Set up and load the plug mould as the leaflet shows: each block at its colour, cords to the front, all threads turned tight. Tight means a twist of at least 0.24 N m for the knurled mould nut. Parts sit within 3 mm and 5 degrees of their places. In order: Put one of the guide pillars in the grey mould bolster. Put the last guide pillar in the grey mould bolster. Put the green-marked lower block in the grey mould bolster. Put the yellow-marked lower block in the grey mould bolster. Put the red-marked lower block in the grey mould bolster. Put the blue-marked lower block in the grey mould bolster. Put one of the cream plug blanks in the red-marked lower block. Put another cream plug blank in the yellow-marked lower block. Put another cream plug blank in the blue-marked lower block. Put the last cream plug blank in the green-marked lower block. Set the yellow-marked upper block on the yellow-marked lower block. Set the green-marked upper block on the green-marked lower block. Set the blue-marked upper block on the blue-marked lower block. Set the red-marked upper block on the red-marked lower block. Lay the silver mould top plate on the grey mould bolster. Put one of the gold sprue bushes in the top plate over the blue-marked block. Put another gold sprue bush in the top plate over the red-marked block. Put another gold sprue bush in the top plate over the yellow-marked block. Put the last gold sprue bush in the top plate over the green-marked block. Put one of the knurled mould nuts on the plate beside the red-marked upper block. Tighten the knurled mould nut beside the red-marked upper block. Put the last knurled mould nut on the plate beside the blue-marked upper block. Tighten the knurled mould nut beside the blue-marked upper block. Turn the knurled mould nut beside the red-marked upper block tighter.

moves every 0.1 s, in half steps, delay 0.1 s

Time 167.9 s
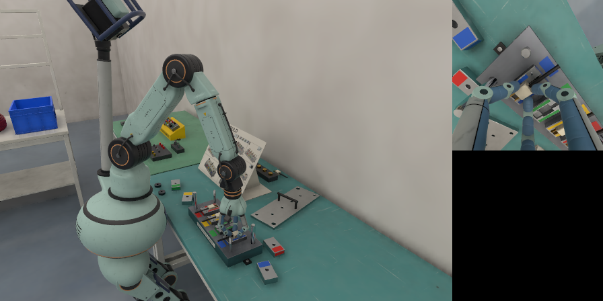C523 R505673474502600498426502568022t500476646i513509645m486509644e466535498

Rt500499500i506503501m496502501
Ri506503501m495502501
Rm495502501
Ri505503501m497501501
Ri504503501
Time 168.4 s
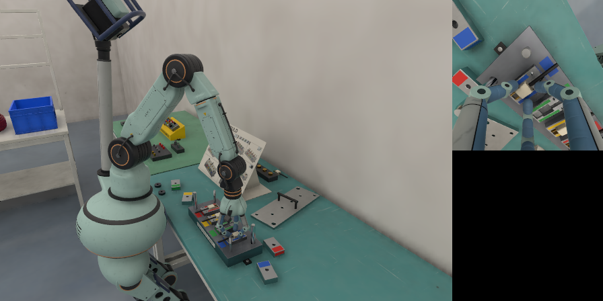C523 R505673474502600498426503568032t500474646i520511645m480512645e466535498

Ri504503502
hold
R500498500t500505501i498500502m503498501
R498484500t500509501i497499501
R498468502502500498500t500505500i495498500
R502458512502506498500t500505499i494497499m504498500
R509460528502512498500i498499499m502499499
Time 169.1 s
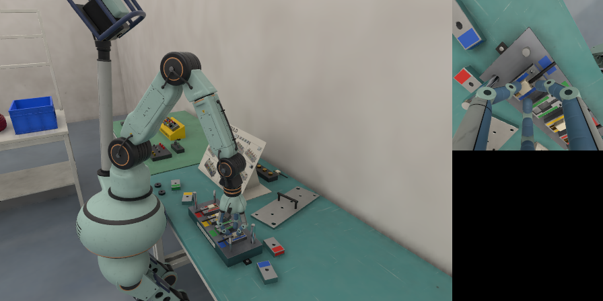C523 R504668474503600499427503568026t500480647i519511647m481511647e462531500

R522476561504526496500t500506498i495497497m506497497
R532492593506542496500t500501500i498499500m503498500
R539502613508550496500t500503499i495497498m505497498
R545504621508556494500t500506497i490494496m509494496
R563504610510560494500t500501500i499500500m501500500
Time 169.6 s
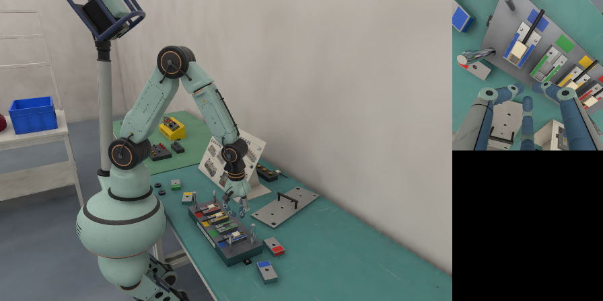C523 R511664493506600501450502586017t500484646i515508646m486508646e461530509

R583504600512562494500t500503499i496498499m504498499
R596504593514562494500t500495503i505503504m495503504
R598504587514560494500t500496502
R600504585516562494500
R602504585516562496500
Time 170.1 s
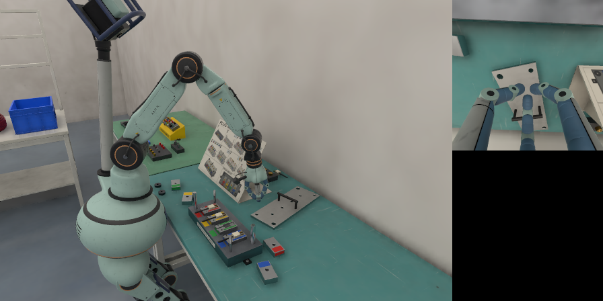C523 R533665521512599505505494600013t500485646i513507646m488507646e469536519

R604504585516562496500i501501500m499501500
R602504585518560496500
R602504585520560495500
R596504585518558498500
R574502590514548498500
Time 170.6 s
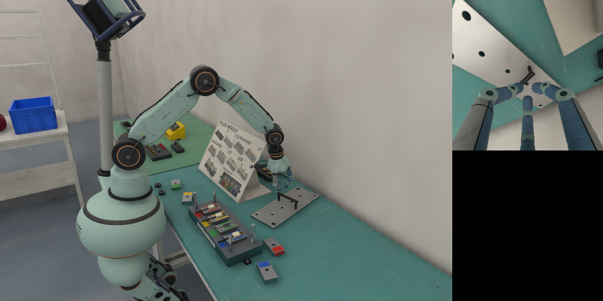C523 R560666545519598510558480579017t500483647i514509647m486509647e482550528

R547502599512534498500
R519500612508520498500
R503500626506514498500
R495500630504510498500
R495502630504510498500
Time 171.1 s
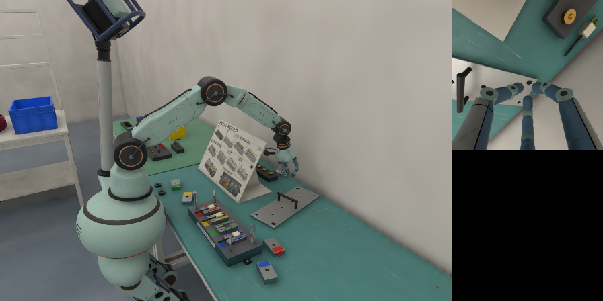C523 R571666578523597513579474555018t500483647i515509647m485509647e486563545

R496500634506510498500
R495500628506510500500
R495504618504508500500
R495510600504506498500
R498520564502504498500
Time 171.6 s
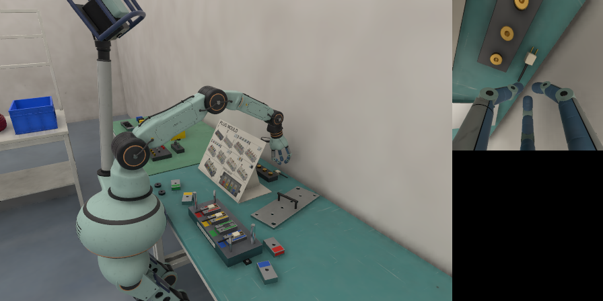C523 R570666609524596513583473548018t500483647i515509647m486509647e485575558

R499528530502502500500
R500520510
hold
R500500500
hold
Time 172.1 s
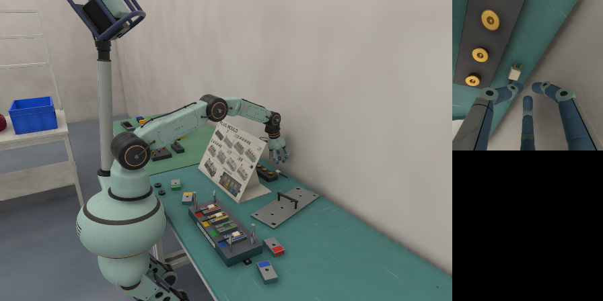C523 R569671619524596514584472546018t500483647i515509647m486509647e486583563

hold
R500508498
R500516498
R500528500498502500500
R500536500
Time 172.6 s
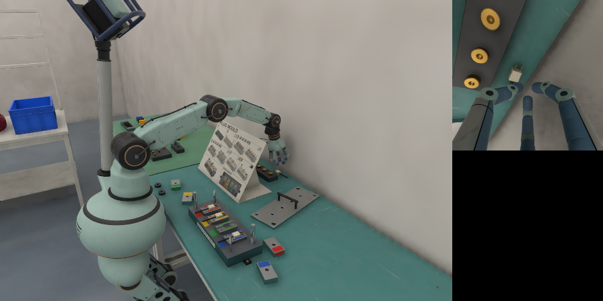C523 R569673618525596514584472546018t500483647i515509647m486509647e486584563

R500532500498500500500
R500520500
R500510500
R500504500
hold
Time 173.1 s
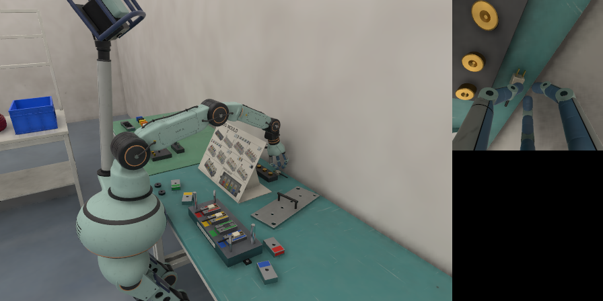C523 R569680618525596513585472546018t500483647i515509647m486509647e487589564

hold
R500502500
R498506500
R498510500502498502500
R500508500
R500506500500500500500
R500508500
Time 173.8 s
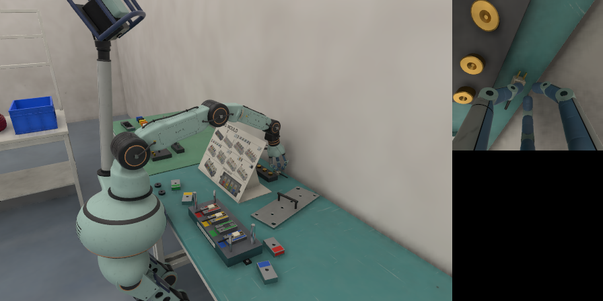C523 R569681618524596514584473546018t500483646i515509647m486509647e487589564

R500510500
R500500500t500498501
hold
Rt500497502
Rt500497501
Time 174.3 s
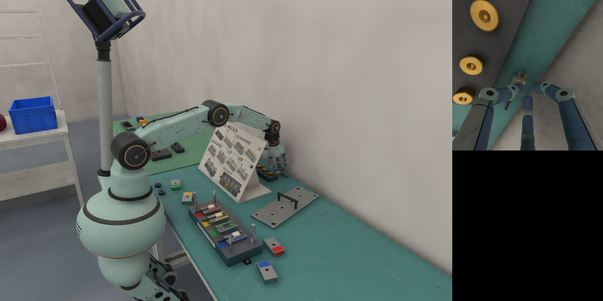C523 R569681618524596513585472546017t500484646i515509647m486509647e487589564

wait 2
Rt500497501
R502502498t500497501
R502504496
R504504490t500497501
R508504484
R509506480t500496502
R509506476
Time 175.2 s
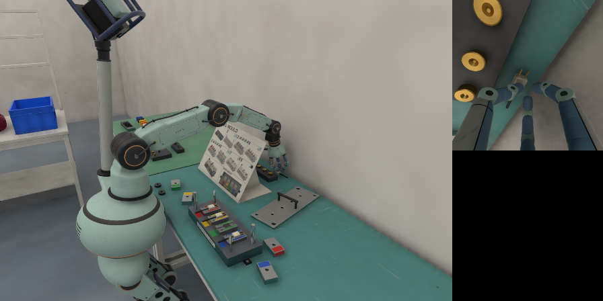C523 R569681616524596513585472546017t500484646i515509647m486509647e487589563

R511506474
R511506474
R509504474t500498501
R509500476t500502499
R509502476
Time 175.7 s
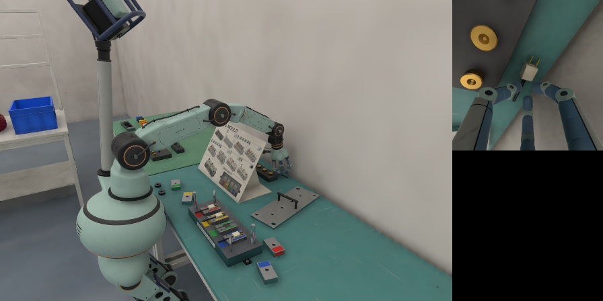C523 R572682610524596513585473546020t500480648i515509647m486509647e489587560

R507504476
R507506476
R505506474t500501500
R503504474
R503502478
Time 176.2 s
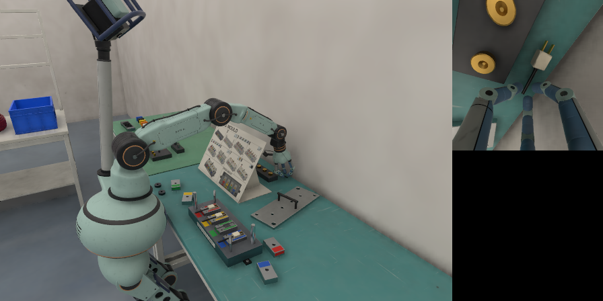C523 R574684603524596513585472546018t500482647i515509647m486509647e490586556

R501506480
R502506482
R502504486
R502504492
R500502496
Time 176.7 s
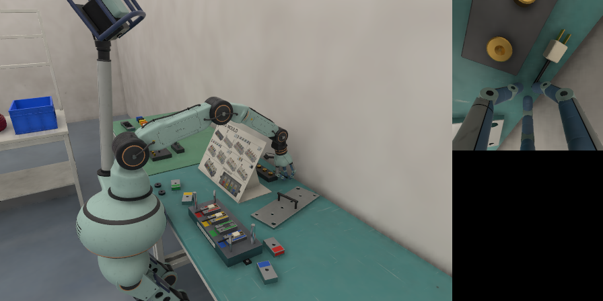C523 R575685598524596513585472546018t500483647i515509647m486509647e491584554

hold
R500500500
hold
R500498500
R500486500
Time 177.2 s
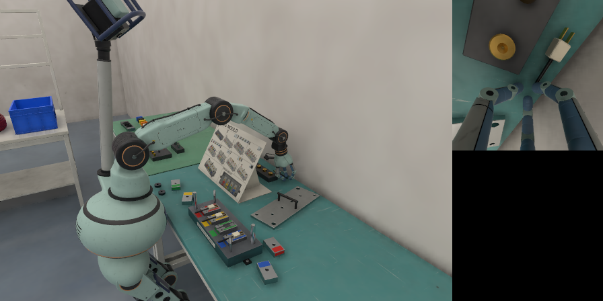C523 R575685597524596513585472546018t500483647i515509647m486509647e491584554

R500472500t500501500i499499500m501499500
R498456502500498500500t500504498i495497497m505497497
R494450506498496500500t500503500i498498500m502498500
R486458518494488502500t500505498i494497497m506497497
R479478531492480502500t500508497i490494495m510494495
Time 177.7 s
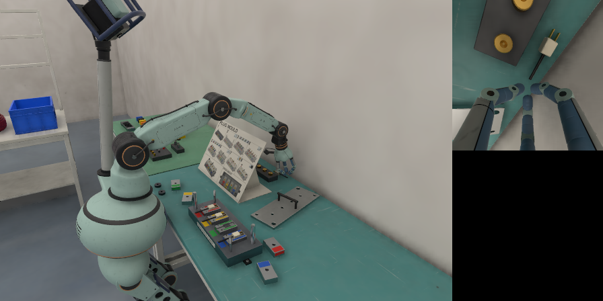C523 R574676598524596513584472547011t500486646i512507645m488507645e489578553

R481492529494480502500t500499501i501501501m499501501
R487498520494486502500t500497502
R483500528494482502500i505503503m495503503
R475502543492472502500
R473502551490468504500
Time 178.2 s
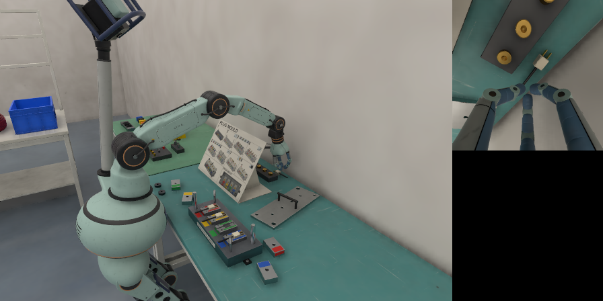C523 R568673606520597511573478565011t500486647i512507646m489507646e487579559

R477504551490468504500
R485504538492476502500
R493504524494486502500
R493508528496484502500
R489518538494476502500
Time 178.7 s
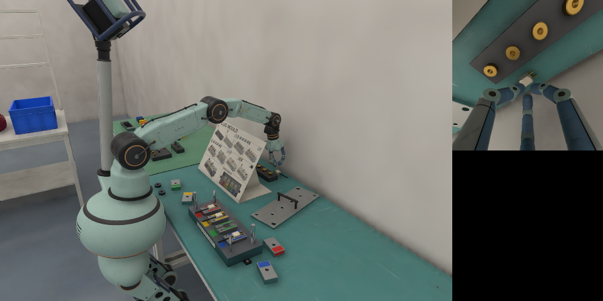C523 R564674616515599508558485580011t500486647i512507646m488507646e486586564

R489526534494480502500
R493530520498488502500
R498518506
R500506500
R500500500500500500500
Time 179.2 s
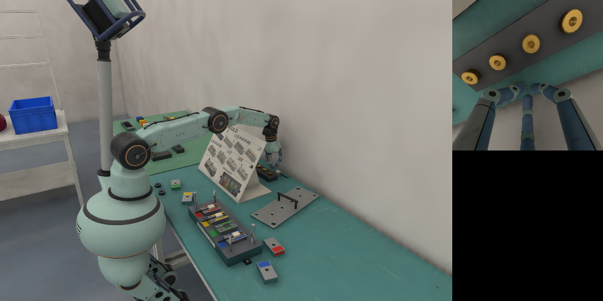C523 R561680623512599507546489588011t500486647i512507646m488507646e486598568

hold
hold
hold
R502508500
R502514500
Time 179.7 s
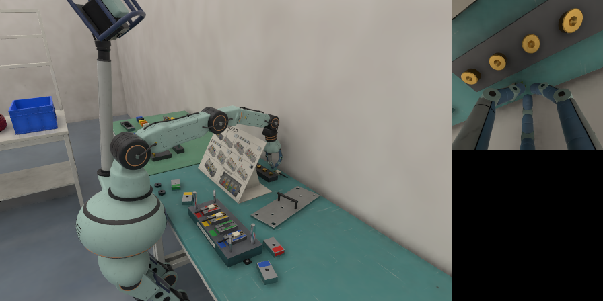C523 R561680623512599506546489588011t500486647i512507646m488507646e486598568

R502516500
R500514500
R500510500
R500506500
R502502494
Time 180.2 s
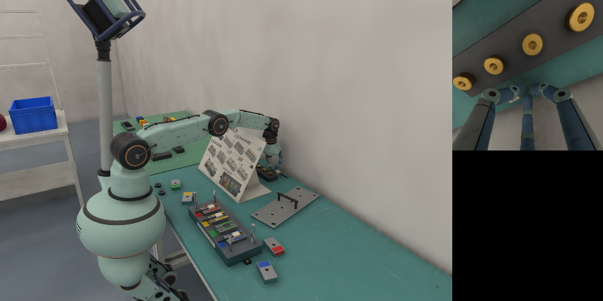C523 R562683623512599506546489588011t500486647i512507646m488507646e486602568

R506502490
R510500488
R510500486
R510500484
R510500484
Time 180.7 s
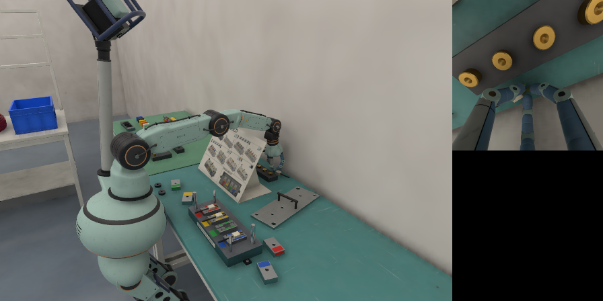C523 R564684619512599506546489588011t500486647i512507646m488507646e487601566

R510500486
R510500486
R510500484
R510500484
R510500486500502500500
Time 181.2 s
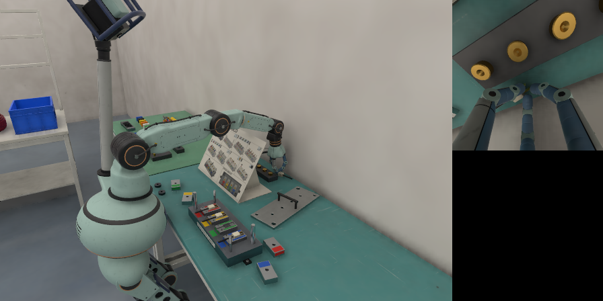C523 R566684615512599506546489588011t500486647i512507646m488507646e488600564

R510500486500506500500
R510500486502512500500
R512500486502518500500
R512500484502520502500
R510500484504520502500
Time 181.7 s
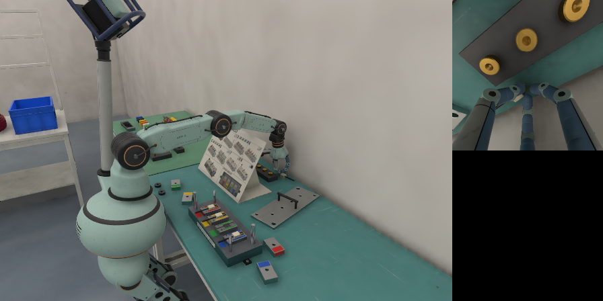C523 R569684611513599506555488583011t500486647i512507646m488507646e490601562

R510500486504520502500
R510500484502520502500
R508502482502520500500
R508500484502520500500
R506500484502520502500
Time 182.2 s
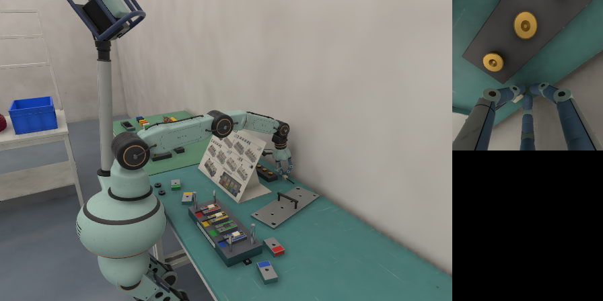C523 R572683607513599507570486570011t500486647i512507646m488507646e491600560

R506502482502520502500
R506500482502522502500
R504500482502522502500
R504500482504520500500t500499500
R504500482504518500500
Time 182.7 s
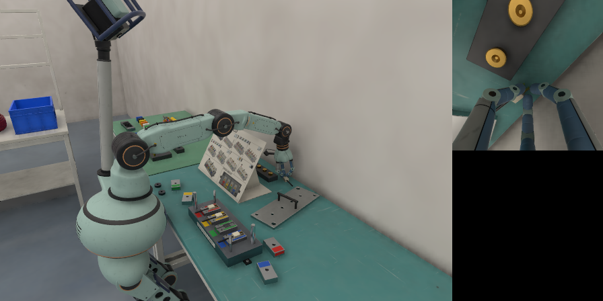C523 R573684602512599506583486554011t500486647i512507646m488507646e492598558

R502500488502514502500
R502500494500508502500
hold
hold
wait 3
R500490500
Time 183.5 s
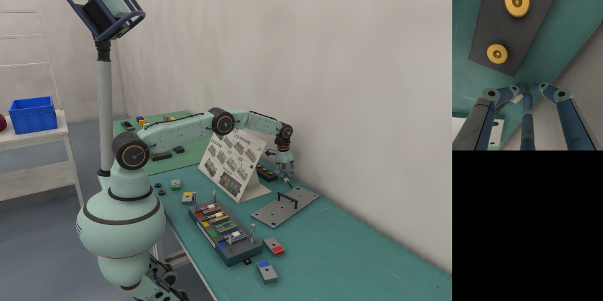C523 R573684600512599506587486547012t500486647i512507646m488507646e493596556

R500478500500502500500t500494500i506503500m494503500
R500472496500508500500t500484500i515508500m485508500
R500474488500516504500i514508500m486508500
R501474480500528508500
R503474474500536508500
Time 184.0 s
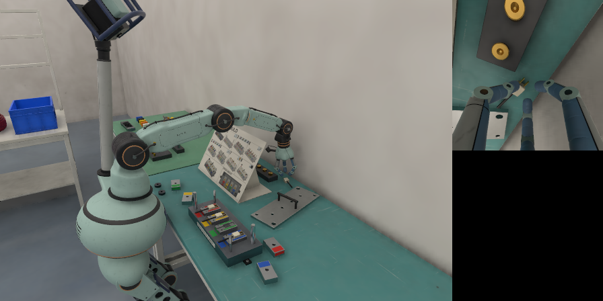C523 R573678598511599506590487541036t500473647i522512646m478513646e492592556

R503486478500530506500
R502498488500520504500
R500502496
hold
R500500500500500500500
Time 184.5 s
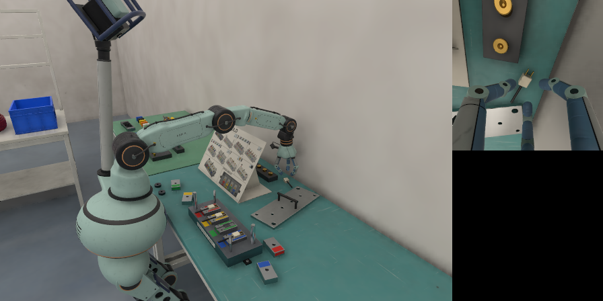C523 R574675594508600504598492520045t500470647i527515646m474515646e493593554

hold
hold
R500510500
R500520500
R500534500500500502500
R502544500
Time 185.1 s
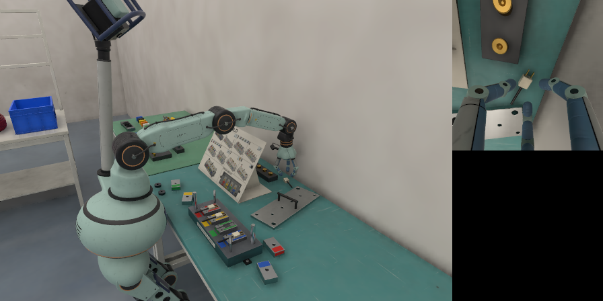C523 R574677594507600504598492520045t500470647i527515646m474515646e494594554

R502538500
R500524500
R500512500
hold
hold
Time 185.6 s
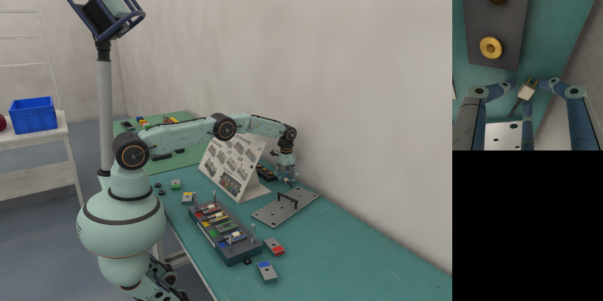C523 R574685594507600504598493520045t500470647i527515646m474515646e494601554

Rt500506500i495497500m505497500
Rt500512500i490494500m510494500
Ri490494500m510494500
Rt500504499i495498499m505497499
Rt500507496i490495495m510494495
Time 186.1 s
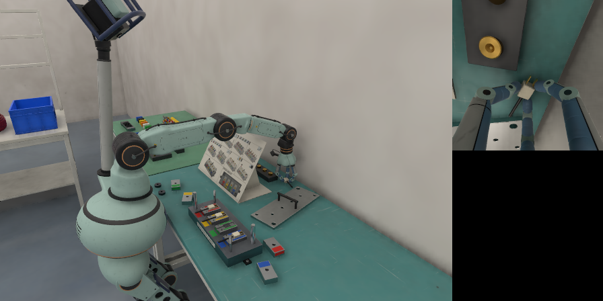C523 R574685594507600504598493520027t500479647i519511647m481511647e494601554

Rt500512494i484491491m516491491
Rt500513495
Rt500512495
hold
hold
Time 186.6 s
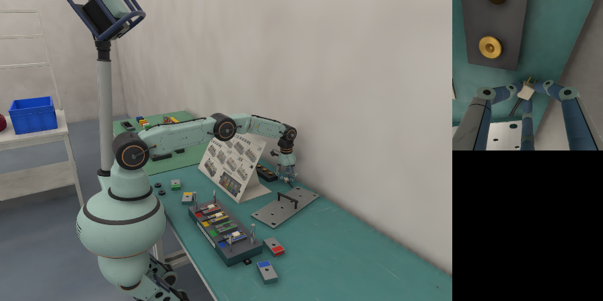C523 R574685594507600504598493520024t500481646i518510646m482510646e494601554

R500484500
R498464498
R494442484500504500500
R489424464500508500500
R484408442500514502500
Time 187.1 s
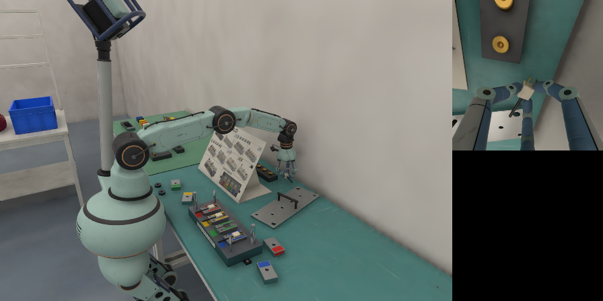C523 R573676592507600504598492518024t500481646i518510646m482510646e494593553

R478402429500518502500
R474400421498520502500
R468406415498520502500
R456420409498520502500
R443434401500520502500
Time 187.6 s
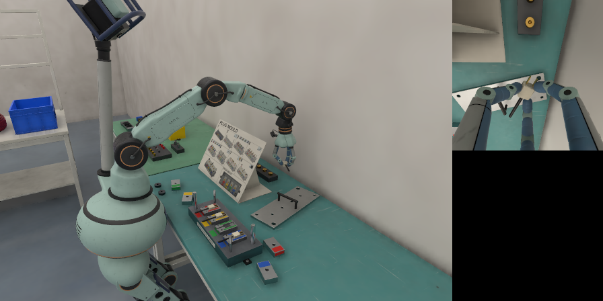C523 R566650571507600503600493501024t500481646i518510646m482510646e486562542

R431456398500518502500
R423472396498518504500
R419490398498520504500
R419502398498526502500
R419516400498532502500
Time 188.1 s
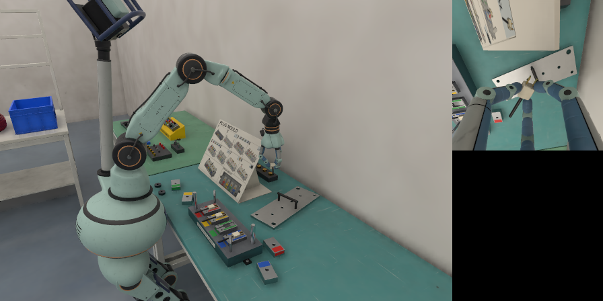C523 R546642543507600502598493482024t500481646i518510646m482510646e469537529

R417528404498538502500
R417538406498544502500
R419544406498546502500
R420544408498546502500
R418544408498546500500
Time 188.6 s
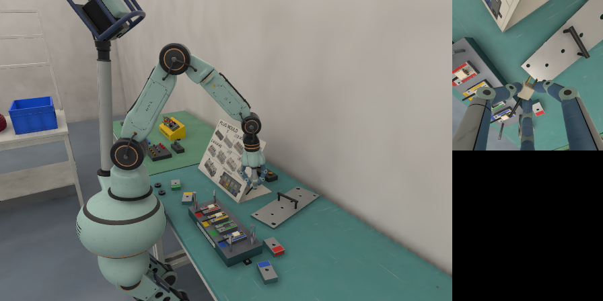C523 R524651516506600499584494446024t500481646i518510646m482510646e458528520

R420544410498546500500
R420544410498544500500
R428546418498540500500
R436548428498536500500
R459544453498524500500
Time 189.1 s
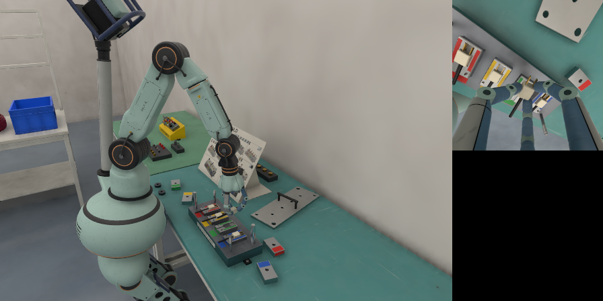C523 R503664492506600496555493417024t500481646i518510646m482510646e456526511

R481536476498512500500
R494522492
hold
hold
hold
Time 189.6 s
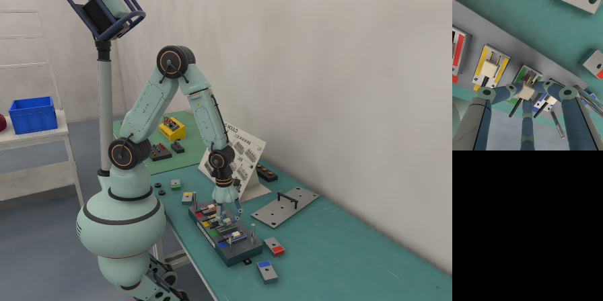C523 R499670487505600494547493412024t500481646i518510646m482510646e460529507

hold
R500502502500502500500
R498504504500508500500
R498506502498508502500
R500508500
R502508500500500500500
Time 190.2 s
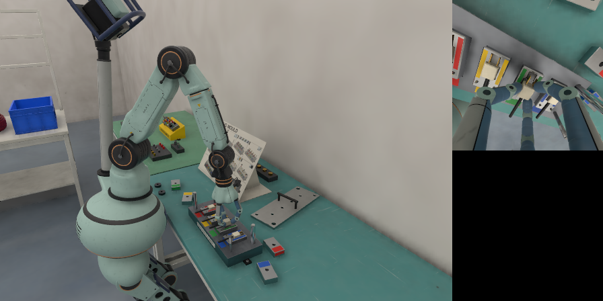C523 R498671488504600494544492411024t500481646i518510646m482510646e461530507

R500508500
R500508500
R500508500
R500506500
R500500500
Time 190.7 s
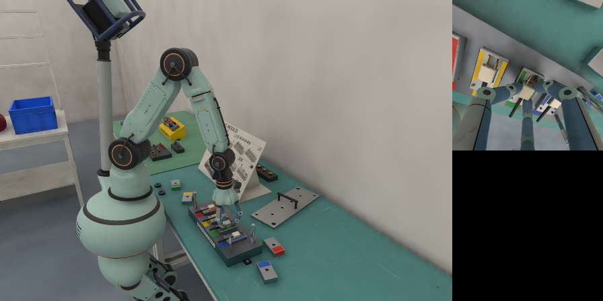C523 R499673488504600494544492410024t500481646i518510646m482510646e463531507

hold
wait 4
Rt500510496i486492493m514493493
Rt500504498i494496497m507497497
Rt500499500i501500500m499500500
Rt500497500i502501500m498501500
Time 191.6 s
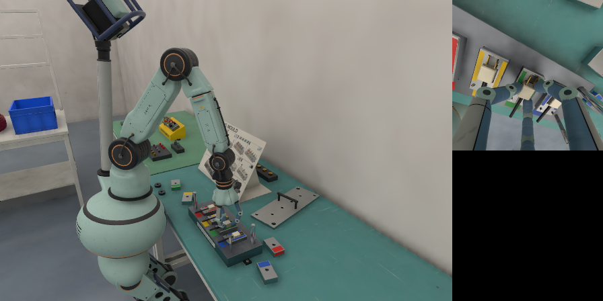C523 R499673488504600494544492411025t500481646i519510646m482511646e463531507

Rt500496500i503502500m497502500
hold
Ri501501500m498501500
Rm499500500
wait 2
R500488500
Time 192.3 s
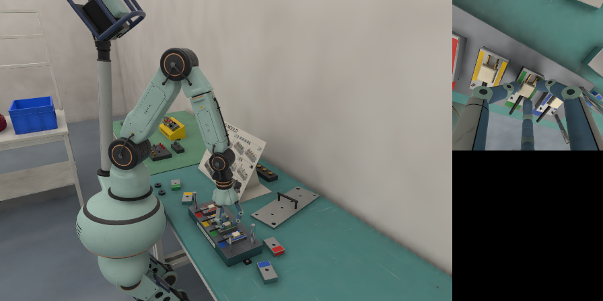C523 R499673488504600494544492411032t500477645i522512646m479512646e463531507

R500476500t500492501i505503500m495503500
R500470500t500480501i516509501m484509501
R500472500t500478501i518511501m482511501
R500484500
hold
